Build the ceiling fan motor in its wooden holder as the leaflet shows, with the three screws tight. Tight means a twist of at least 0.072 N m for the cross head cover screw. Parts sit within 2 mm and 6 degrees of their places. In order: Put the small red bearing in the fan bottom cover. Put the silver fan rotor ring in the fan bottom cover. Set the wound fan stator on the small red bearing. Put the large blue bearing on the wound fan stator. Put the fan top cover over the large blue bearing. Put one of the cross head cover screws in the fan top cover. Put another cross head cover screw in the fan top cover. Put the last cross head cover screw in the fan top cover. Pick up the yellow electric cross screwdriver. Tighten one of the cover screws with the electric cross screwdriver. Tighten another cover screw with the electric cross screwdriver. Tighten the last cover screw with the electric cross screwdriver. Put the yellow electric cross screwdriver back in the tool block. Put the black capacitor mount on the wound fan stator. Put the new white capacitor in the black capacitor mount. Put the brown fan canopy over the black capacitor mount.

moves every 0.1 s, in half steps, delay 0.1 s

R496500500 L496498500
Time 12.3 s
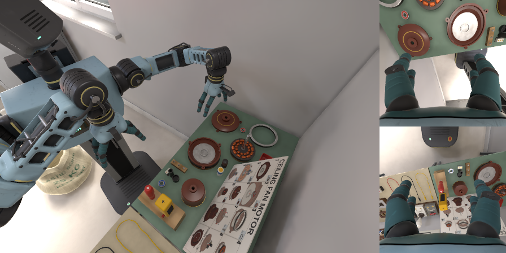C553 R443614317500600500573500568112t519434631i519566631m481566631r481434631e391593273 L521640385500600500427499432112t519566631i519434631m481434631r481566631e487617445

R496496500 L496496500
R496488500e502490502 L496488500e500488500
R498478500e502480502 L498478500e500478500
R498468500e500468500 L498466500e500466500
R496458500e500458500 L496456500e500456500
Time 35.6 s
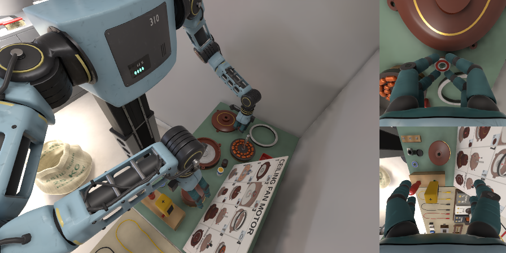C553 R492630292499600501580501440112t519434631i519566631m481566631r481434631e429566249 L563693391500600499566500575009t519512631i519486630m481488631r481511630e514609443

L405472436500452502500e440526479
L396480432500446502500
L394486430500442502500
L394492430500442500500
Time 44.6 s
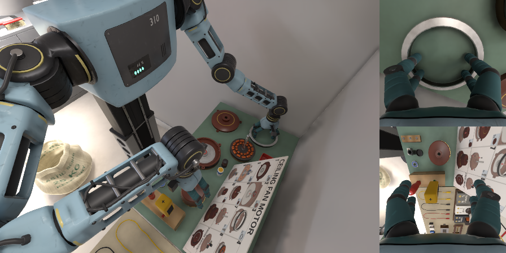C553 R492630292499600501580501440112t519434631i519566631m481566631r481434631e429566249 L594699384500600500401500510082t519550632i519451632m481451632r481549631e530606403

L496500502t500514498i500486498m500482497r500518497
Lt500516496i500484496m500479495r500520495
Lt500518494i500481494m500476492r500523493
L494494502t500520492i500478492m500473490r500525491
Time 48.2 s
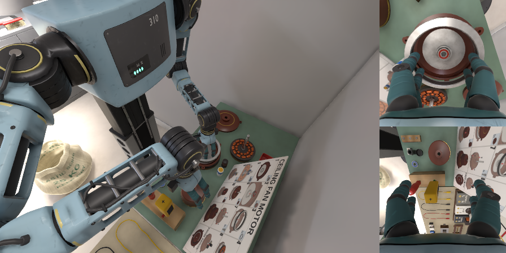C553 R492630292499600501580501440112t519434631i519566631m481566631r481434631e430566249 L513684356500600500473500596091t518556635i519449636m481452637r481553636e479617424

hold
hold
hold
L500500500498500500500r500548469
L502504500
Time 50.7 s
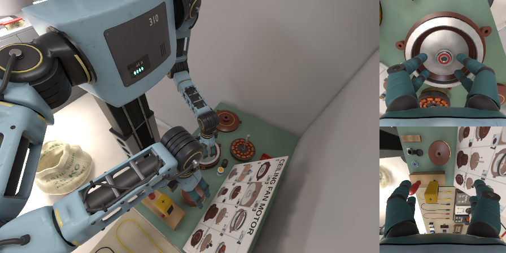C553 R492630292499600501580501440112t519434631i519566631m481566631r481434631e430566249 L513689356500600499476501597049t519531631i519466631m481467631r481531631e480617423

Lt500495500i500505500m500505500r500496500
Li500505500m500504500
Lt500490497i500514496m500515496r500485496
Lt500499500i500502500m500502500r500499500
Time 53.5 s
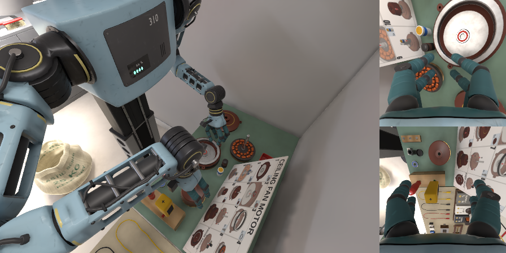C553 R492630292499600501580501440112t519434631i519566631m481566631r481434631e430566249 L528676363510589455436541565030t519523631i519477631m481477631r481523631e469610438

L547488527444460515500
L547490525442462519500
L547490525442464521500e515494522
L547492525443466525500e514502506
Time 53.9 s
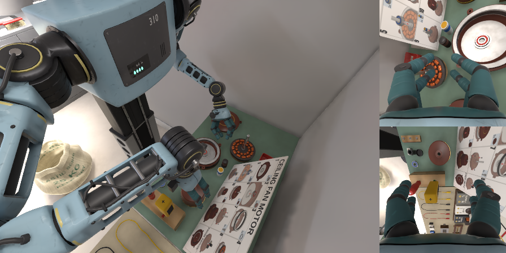C553 R492630292499600501580501440112t519434631i519566631m481566631r481434631e430566249 L536673366516570430419549531030t519523631i519477631m481477631r481523631e469607445

L549492523441468527500e514512488
L548492521441472529500e517522472
L548492519439476529500e525528459
L548494515439480531500
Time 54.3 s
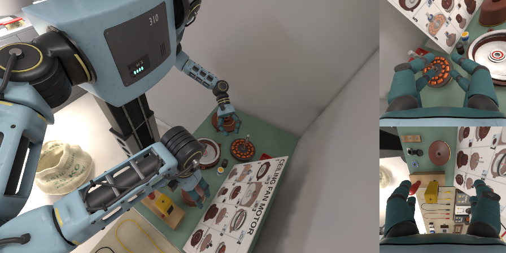C553 R492630292499600501580501440112t519434631i519566631m481566631r481434631e430566249 L545672370520545413408539499030t519523631i519477631m481477631r481523631e472609444

L550496513439482533500
L550500507441486535500
L546504501445492533500
L534506495455496525500
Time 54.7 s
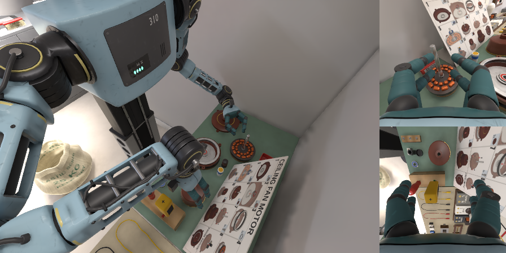C553 R492630292499600501580501440112t519434631i519566631m481566631r481434631e430566249 L554671371523515404403515479030t519523631i519477631m481477631r481523631e481614436

L520506494468498519500
L508504494484498510500
hold
hold
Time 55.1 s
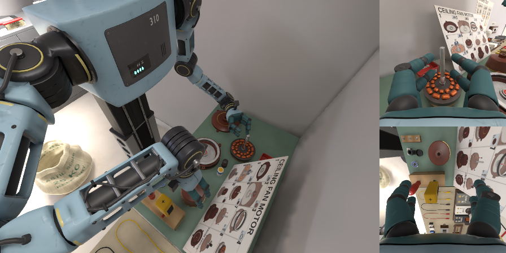C553 R492630292499600501580501440112t519434631i519566631m481566631r481434631e430566249 L558671370524499403403500476030t519523631i519477631m481477631r481523631e491617429

hold
hold
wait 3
L498502502
hold
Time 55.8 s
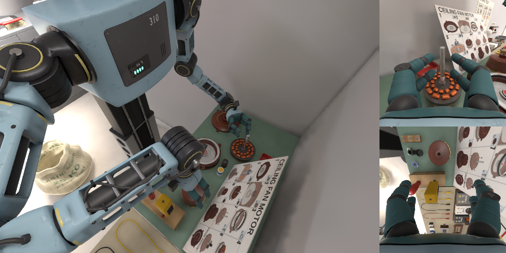C553 R492630292499600501580501440112t519434631i519566631m481566631r481434631e430566249 L558671370524500403403500476030t519523631i519477631m481477631r481523631e491617429

hold
hold
L504500484
L507500468
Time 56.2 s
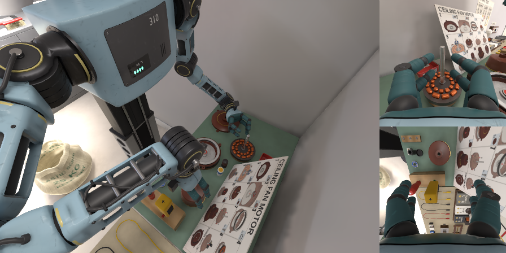C553 R492630292499600501580501440112t519434631i519566631m481566631r481434631e430566249 L558672370524500403403500476030t519523631i519477631m481477631r481523631e491617429

L509500458
L509500458
L507498466
L505498474
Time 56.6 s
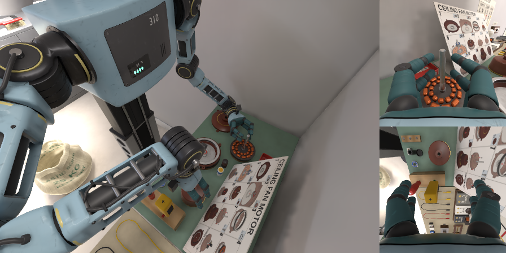C553 R492630292499600501580501440112t519434631i519566631m481566631r481434631e430566249 L560672363524500403403500476030t519523631i519477631m481477631r481523631e493618426

hold
hold
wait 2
Lt500495500i500505500m500505500r500495500
hold
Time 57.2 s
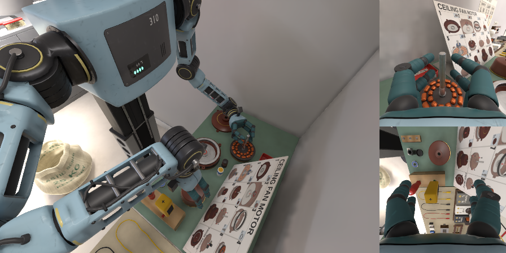C553 R492630292499600501580501440112t519434631i519566631m481566631r481434631e430566249 L560672360524500403403500476030t519523631i519477631m481477631r481523631e494618424

Lt500495500i500505500m500505500r500495500
Lt500495500i500505500m500505500r500495500
Lt500495500i500505500m500505500r500495500
Lt500495500i500505500m500505500r500495500
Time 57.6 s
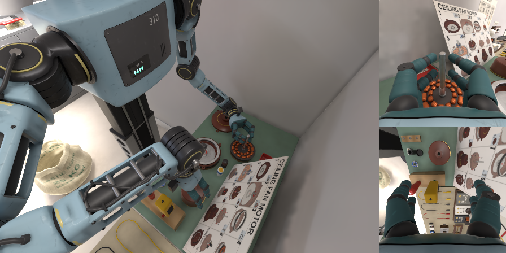C553 R492630292499600501580501440112t519434631i519566631m481566631r481434631e430566249 L560672360524500403403500476019t519517631i519482631m481482631r481518631e494618424

Lt500495500i500505500m500505500r500495500
Lt500495500i500505500m500505500r500495500
Lt500501500i500500499m500501500r500495500
Lt500496498i500507497m500507497r500494497
Lt500489495i500517492m500517492r500484492
Lt500483492i500526487m500526486r500476486
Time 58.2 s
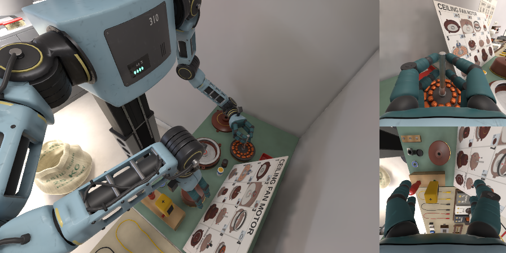C553 R492630292499600501580501440112t519434631i519566631m481566631r481434631e430566249 L560672360524500403403500476010t519513631i519486631m481487632r481512632e494618424

L498492502t500483491i500526486m500526485r500475486
L498480502
L498466502t500484492
L496454502
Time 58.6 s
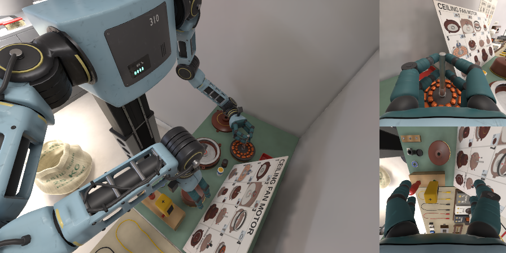C553 R492631292499600501580501440112t519434631i519566631m481566631r481434631e429566249 L560672360524501403403500476006t518510630i519488630m481488631r481511630e493618424

L482450500498502500500m500525486
L460448499500504500500
L438454495500508500500
L422462496500512500500
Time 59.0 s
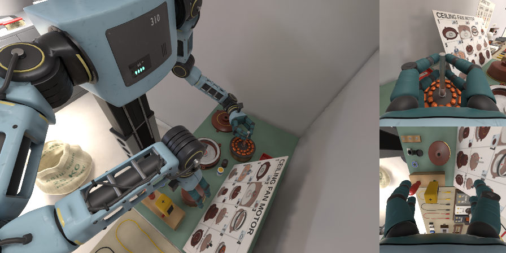C553 R492630292499600501580501440112t519434631i519566631m481566631r481434631e429566249 L558664360523501403403500477006t518510630i519488630m481488631r481511630e486617428

L412472496500518500500e455484531
L408478496500520500500e461484531
L406484496500522500500e465484527
L406488496500522500500e466484521
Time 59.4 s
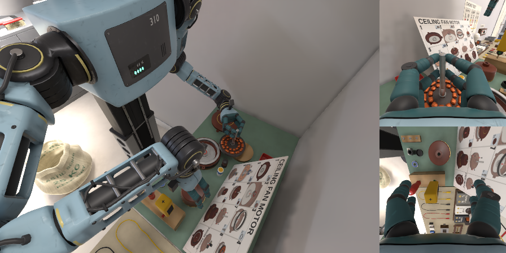C553 R492630292499600501580501440112t519434631i519566631m481566631r481434631e429566249 L544660359514502401401500486006t518510630i519488630m481489631r481511630e476614433

L406494496500522500500e470484519
L406498496498520500500e474486515
L408502496496520500500
L412508496496520500500
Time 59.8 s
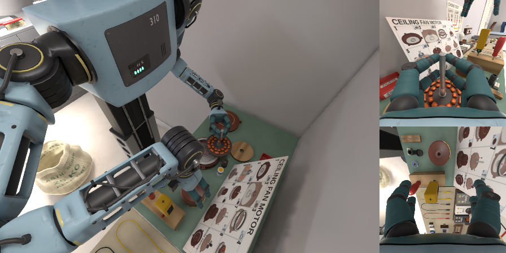C553 R492630292499600501580501440112t519434631i519566631m481566631r481434631e429566249 L527659359502503400400499498006t518510630i519488630m481488631r481511630e470611437

L428514498496518498500
L448520497498514500500
L470516499498510500500
L486508500
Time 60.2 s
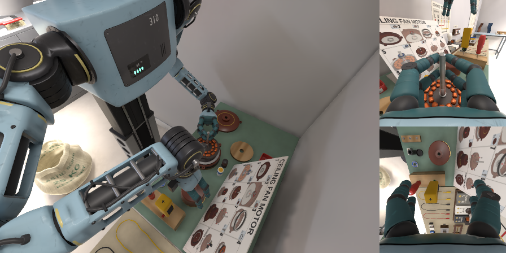C553 R492630292499600501580501440112t519434631i519566631m481566631r481434631e430566249 L514662358492500400400500508006t518510630i519488630m481489630r481511630e468610437

hold
L498498502
hold
hold
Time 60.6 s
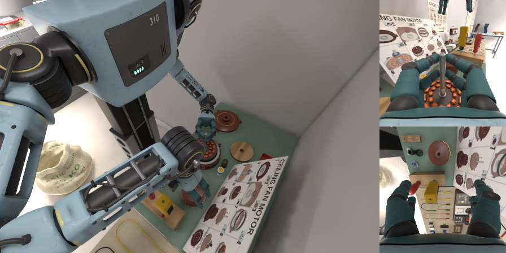C553 R492630292499600501580501440112t519434631i519566631m481566631r481434631e430566249 L512663358489500401401500511006t518510630i519488630m481489631r481511630e468611437

L498496500
L496500500500500498500
L496504498
L496508500
L498508500
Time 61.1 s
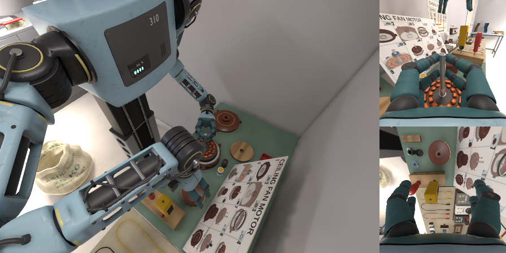C553 R492630292499600501580501440112t519434631i519566631m481566631r481434631e430566249 L512664357489500401401500511006t518510630i519488630m481489630r481511630e469611436

L498510502
L498510502
L498510502
L498508502
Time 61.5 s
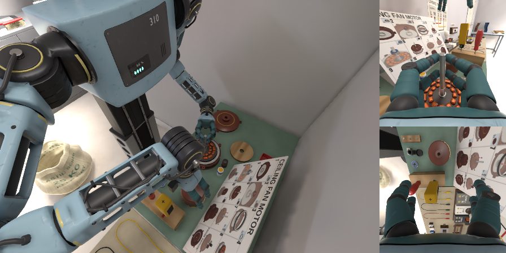C553 R492630292499600501580501440112t519434631i519566631m481566631r481434631e430566249 L512667357489500401401500511006t518510630i519488630m481488631r481511630e470612435

hold
L498500502
hold
hold
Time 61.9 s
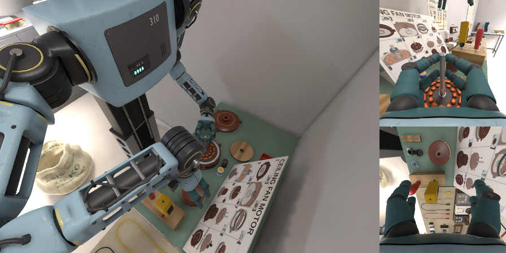C553 R492630292499600501580501440112t519434631i519566631m481566631r481434631e430566249 L512668357489500401401500511006t518510630i519488630m481488631r481511630e471612435

hold
L498498502t500491497i500516493m500516493r500484493
Lt500498499i500503499m500503499r500497499
Lt500502500i500498500m500498500r500502500
Lt500503500i500496500m500496500r500504500
Lt500508500i500493500m500492500r500508500
Lt500521500i500478499m500478499r500521500
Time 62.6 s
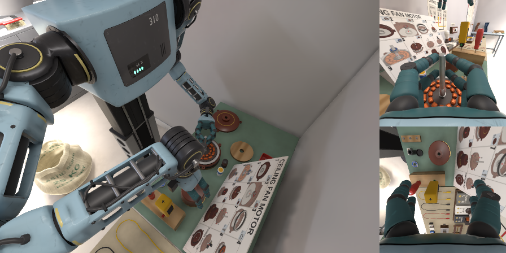C553 R492630292499600501580501440112t519434631i519566631m481566631r481434631e430566249 L512668357489500401401500511011t518513630i519485631m481486631r481513631e471612434

Lt500522500i500479500m500479500r500522500
Lt500516500
hold
hold
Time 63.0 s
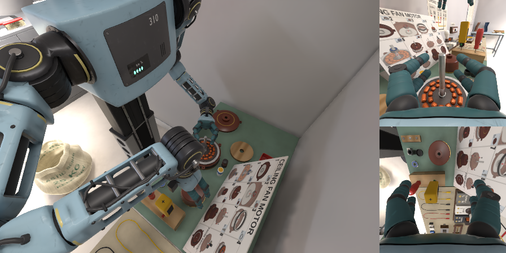C553 R492631292499600501580501440112t519434631i519566631m481566631r481434631e430566249 L512668357489500401401500511052t518535631i519466631m481466631r481533631e471612434

hold
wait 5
L498500510
L501500532
L507500550502498498500
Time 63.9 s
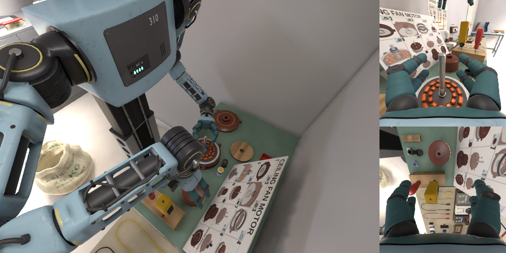C553 R492630292499600501580501440112t519434631i519566631m481566631r481434631e430566249 L512669358489500401401500511057t518537631i519463631m481463631r481537631e471612435

L519498558506498492500
L533496551514496482500
L543494539525496465500
L547492527537494453500
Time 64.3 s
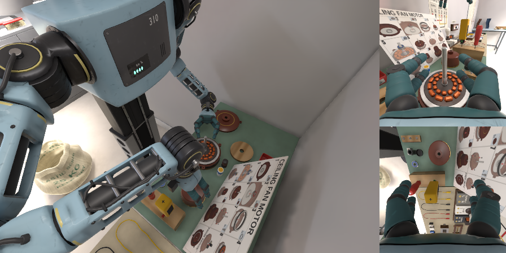C553 R492630292499600501580501440112t519434631i519566631m481566631r481434631e430566249 L515668366490504401401505510057t518537631i519463631m481463631r481537631e471611439

L546490517543494445500
L544490511547496443500
L542490509547500443500
L540492507549502443500
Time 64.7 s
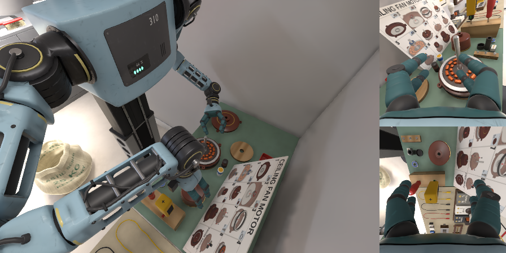C553 R492630292499600501580501440112t519434631i519566631m481566631r481434631e430566249 L524668370498531405406532512057t518537631i519463631m481463631r481537631e467606445

L540492507549504445500
L540492505551506447500
L542490505551508447500
L542490503553510449500
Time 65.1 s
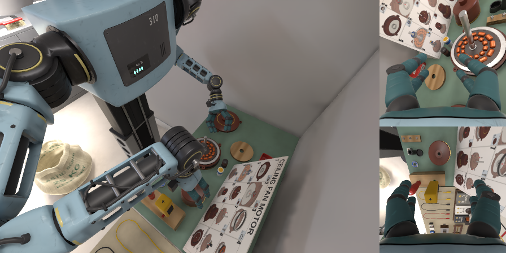C553 R492630292499600501580501440112t519434631i519566631m481566631r481434631e430566249 L531668371511557418422556528057t518537631i519463631m481463631r481537631e466603450

L542492503555512451500
L542492503557514453500e487520460
L542494503557516455500
L542494503559516457500
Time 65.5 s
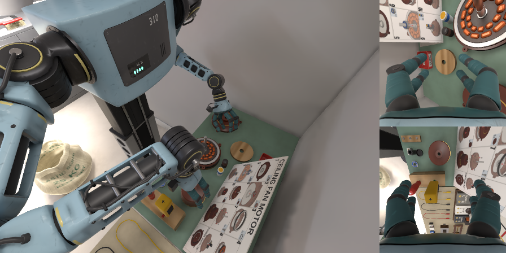C553 R492630292499600501580501440112t519434631i519566631m481566631r481434631e430566249 L539667372525575439444563554057t518537631i519463631m481463631r481537631e465604448

L542494503561516459500
L542494503563516461500
L542496501565518464500
L540498501567518466500
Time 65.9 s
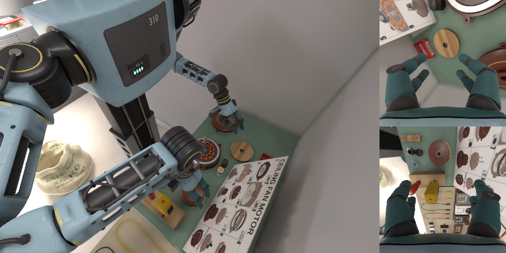C553 R492630292499600501580501440112t519434631i519566631m481566631r481434631e430566249 L547666373541584465466550580057t518537631i519463631m481463631r481537631e465608439

L542498501567518468500
L538498501565516472500
L532498501558514479500
L524498501546510485500
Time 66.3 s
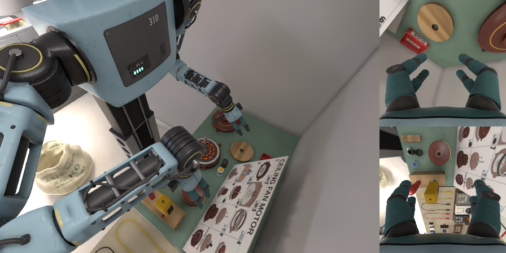C553 R492630292499600501580501440112t519434631i519566631m481566631r481434631e430566249 L555666373555583493484519597057t518537631i519463631m481463631r481537631e471613431

L514500502528506491500
hold
hold
hold
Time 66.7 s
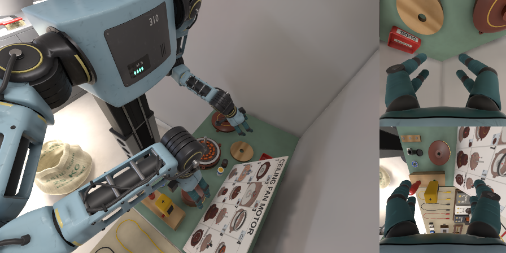C553 R492630292499600501580501440112t519434631i519566631m481566631r481434631e430566249 L559665374561579507489500599057t518537631i519463631m481463631r481537631e475616427

hold
B496505505
B487516515
B477528525
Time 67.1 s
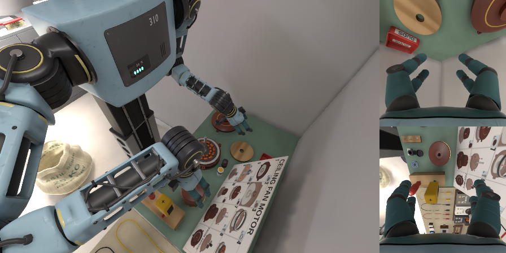C553 R492631293499600501580501441112t519434631i519566631m481566631r481434631e430566250 L559665376561579508488499599057t518537631i519463631m481463631r481537631e474616428

B470536532
B468539534
B471536532
B478527524
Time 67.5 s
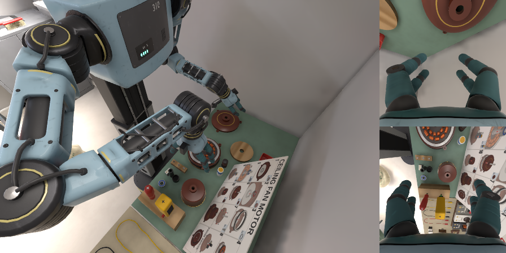C553 R497630321499600500586501449112t519434631i519566631m481566631r481434631e440566267 L556666409560579513479500598057t518537631i519463631m481463631r481537631e467615449

B488514513
hold
hold
hold
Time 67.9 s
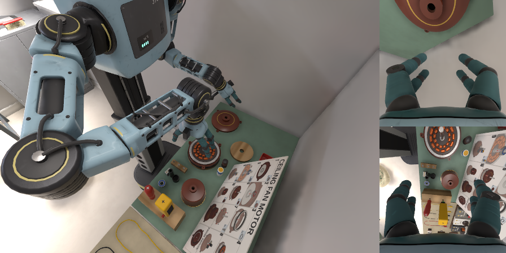C553 R498630328499600501587501451112t519434631i519566631m481566631r481434631e443566277 L553665419560579515475500597057t518537631i519463631m481463631r481537631e463616459

hold
hold
hold
hold
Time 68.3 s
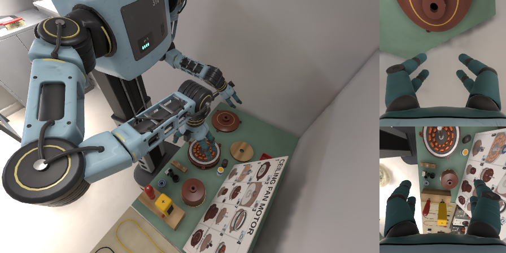C553 R499630328499600501587501452112t519434631i519566631m481566631r481434631e443566277 L554666418559579515475500597057t518537631i519463631m481463631r481537631e463616459

hold
hold
hold
hold
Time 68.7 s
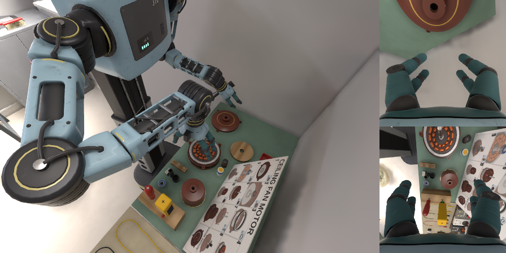C553 R499631328499600501587501451112t519434631i519566631m481566631r481434631e443566277 L554666418559579516475499597057t518537631i519463631m481463631r481537631e463616459

R496500504t500501500i500499500m500499500r500501500
R488510500496502502500t500512500i500488500m500488500r500512500
R478520499492502506500
R470530497490504508500t500511500i500489500m500489500r500511500
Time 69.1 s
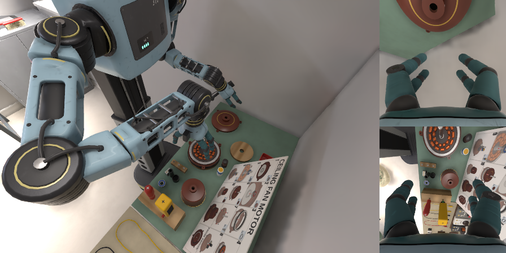C553 R498631328499600500587501451103t519441632i519560632m481560632r481440632e443566277 L554666418559579515475500597057t518537631i519463631m481463631r481537631e463616459

R466536497488504510500t500511499i500490499m500490499r500510499
R458544495484504512500t500511500i500489500m500489500r500511500
R450552493480506514500t500511500i500489500m500489500r500511500
R444558491478506515500t500512500i500488500m500488500r500512500
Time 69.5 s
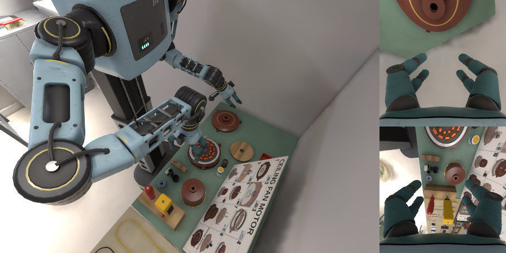C553 R491639327492599492586503449076t519455631i519547631m481547631r481453631e443568277 L554666418559579515475500597057t518537631i519463631m481463631r481537631e463616459

R442560491478506516500t500512500i500489500m500489500r500511500
R442560491478506516500t500511500i500489500m500489500r500511500
R442562491476508517500t500505500i500490500m500490500r500510500
R444562491476508515500t500504500i500495500m500495500r500505500
